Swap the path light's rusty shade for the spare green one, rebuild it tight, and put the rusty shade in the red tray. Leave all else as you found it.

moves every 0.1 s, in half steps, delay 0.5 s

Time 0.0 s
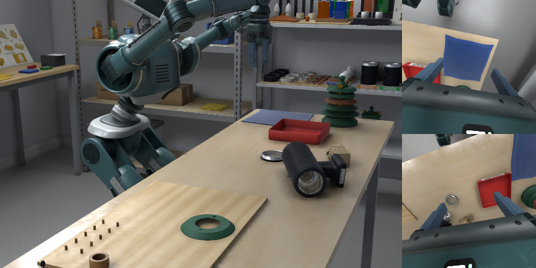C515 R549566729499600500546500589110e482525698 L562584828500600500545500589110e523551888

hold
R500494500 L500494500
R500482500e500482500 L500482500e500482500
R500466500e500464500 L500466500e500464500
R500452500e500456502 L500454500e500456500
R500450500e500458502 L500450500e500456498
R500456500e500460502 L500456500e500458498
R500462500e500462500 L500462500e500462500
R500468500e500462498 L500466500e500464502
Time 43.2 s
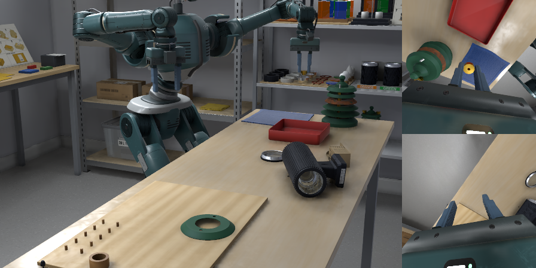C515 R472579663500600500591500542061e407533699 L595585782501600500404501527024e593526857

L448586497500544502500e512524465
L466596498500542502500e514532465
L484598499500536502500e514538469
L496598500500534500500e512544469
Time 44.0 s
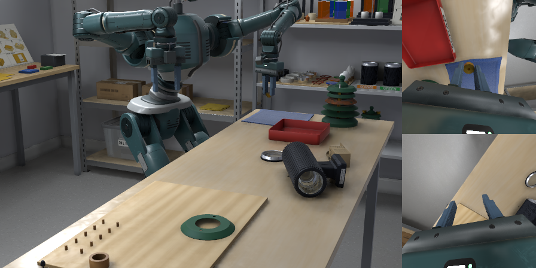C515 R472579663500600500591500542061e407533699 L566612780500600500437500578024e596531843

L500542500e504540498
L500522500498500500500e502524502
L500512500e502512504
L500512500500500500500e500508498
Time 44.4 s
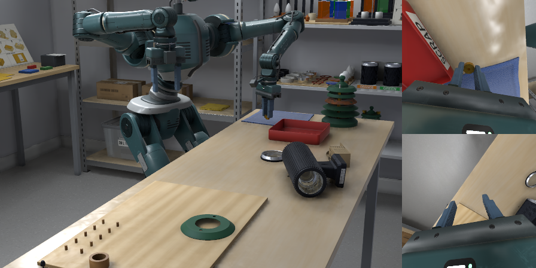C515 R472579663500600500591500542061e407533699 L566633780500600500456500590024e598544838

Le500508498
hold
L500512500500500502514
L500510500
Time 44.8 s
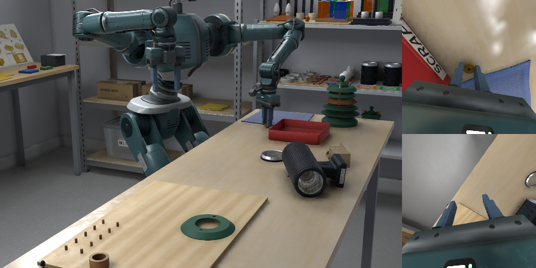C515 R472578663501600500591499542061e407532699 L566638780501600499457501590024e599549838

L500508500
L500496498
L500490500
L502472500
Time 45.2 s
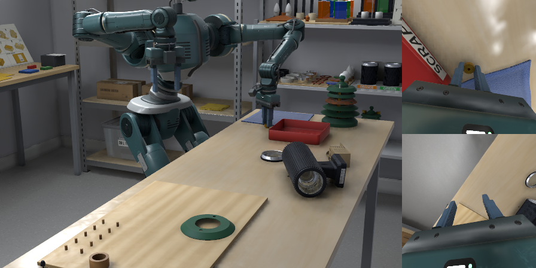C515 R472579663500600500591499542061e407533699 L566639780500600500458500591029e599549838

L502448500500506498500
L500420500500536498500
L500402502500570500500
L500394502500590500500e492446528
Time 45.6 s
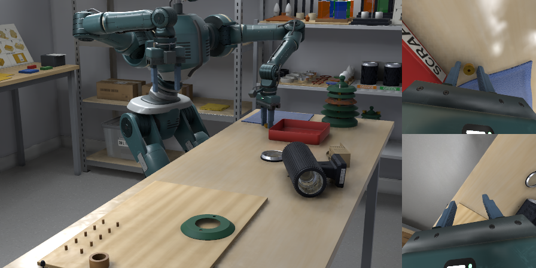C515 R472579663500600500591500542061e407533699 L566638780500600500458500591038e599550838

L502396502500598500500e491452525
L510398503500604500500e490464527
L518408505502604500500e492474528
L531420510500604500500e492484530
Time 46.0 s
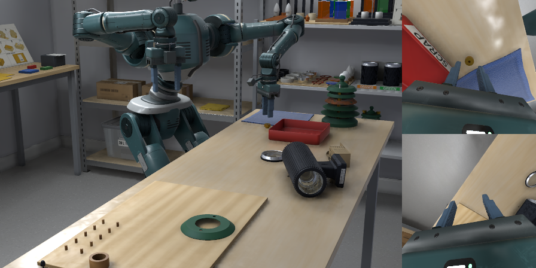C515 R472579663500600500591499542061e407533699 L567622780500600499484501599038e599542843

L543434513500604500500e496494534
L555446515500606498500e498504534
L567458520500608498500e498510536
L581472525500604500500e498516538
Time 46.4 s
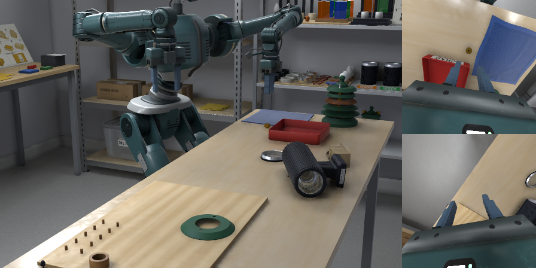C515 R472579663500600500591500542061e407533699 L569597781500600499566501575038e597533849

L591484525500602500500e498518534
L593494527500600498500e498520528
L599498528500598498500e499518524
L599500528500596498500e499516518
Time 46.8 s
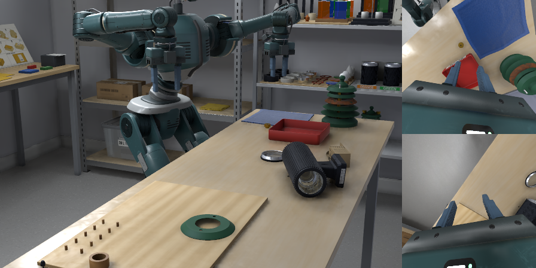C515 R472579663500600500591499542061e407533699 L580587784500600500599501515038e596534857

L600500530498596498500e499512512
L600500530498596498500e500508508
L597500528500596496500
L597502528500594496500
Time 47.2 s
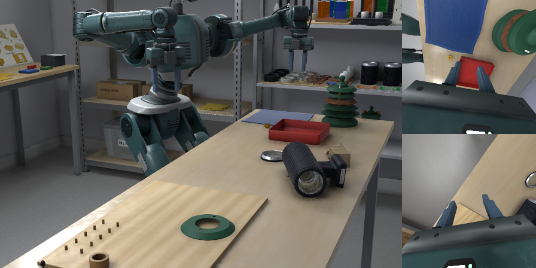C515 R472579663500600500591499542061e407533699 L601584791499600500582501443038e595538864

L595502526500592498500
L591508523500592498500
L579522521498592496500e505506482
L555528515498572496500e505504486
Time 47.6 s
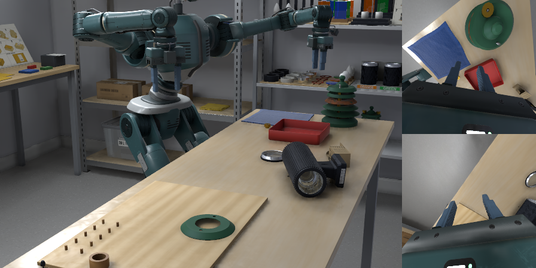C515 R472579663500600500591499542061e407533699 L626584799499600501514501401038e596540866

L528516506500538498500
hold
hold
hold
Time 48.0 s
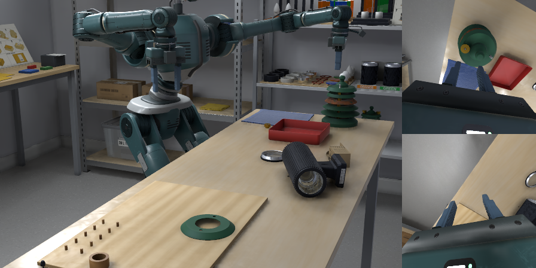C515 R472579663500600500591500542061e407533699 L644587805500600500450500414038e597542862

L500500500
L500502500500500500494
L500520500500506500500
L498540500500514500500
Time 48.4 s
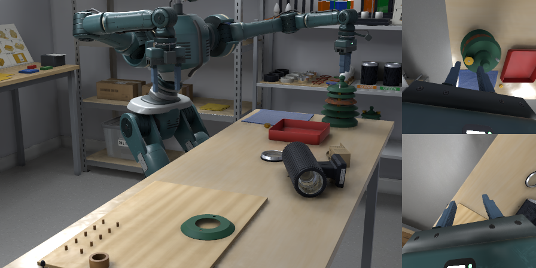C515 R472579663500600500591499542061e407533699 L646589805500600500441500419038e597542860

L500540500500514500500
L500530500500510500500
L500520500
L498516500
hold
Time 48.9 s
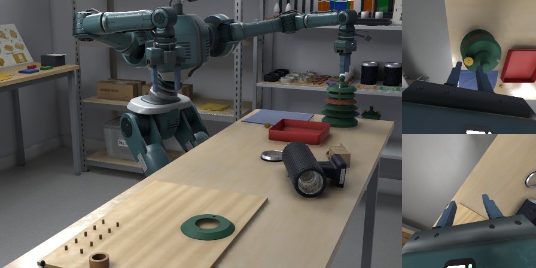C515 R472579663500600500591500542061e407533699 L646593805500600500437500422032e597544861

hold
L500506500502458502497
L502502502502416502500e500492496
L504502500502400500500
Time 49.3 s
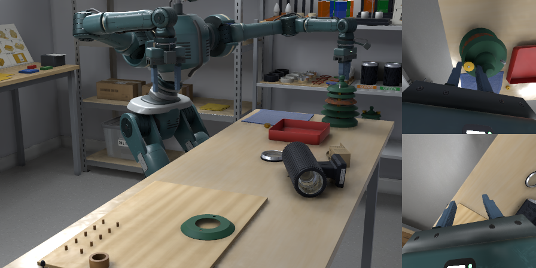C515 R472579663500600500591499542061e407533699 L646597805500600500433500425032e597545861

L500498498500400500500
L498504500500400502500
L502508500500408502500
L502506500500442500500
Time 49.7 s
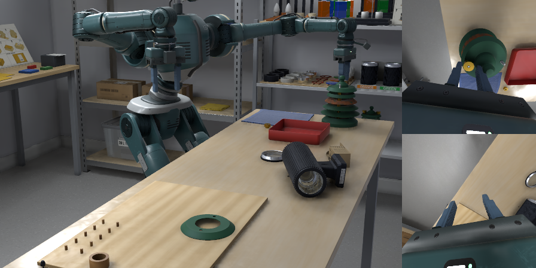C515 R472579663500600500591499542061e407533699 L646597805500600500451500413029e597545861

hold
hold
hold
L500500500500500500485
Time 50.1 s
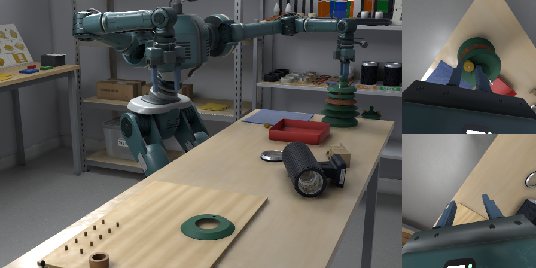C515 R472579663500600500591500542061e407533699 L646598805499600500525500403029e597545861

hold
hold
hold
L500500500500492500500
L500500500500452502500e498492500
